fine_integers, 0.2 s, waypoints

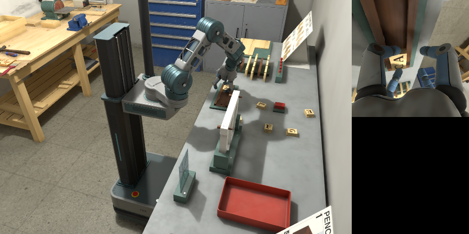R 338 317 853, -27 32 -91, -68 60 42, 71, tips 0 -46 157, 44 0 157, 0 44 158, -45 0 157. Base. Camera 608 -1211 1758, -28 75 -60, 94 33 -3
33801,31701,85312,11978,-26996,-6211,7066,0,-4550,15725,4432,0,15715,0,4416,15754,-4533,0,15719,0,0,0

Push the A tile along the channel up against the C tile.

34052,31323,86056,11472,-27206,-6124,7012,0,-4542,15721,4371,0,15725,0,4452,15761,-4502,0,15714,20,0,0
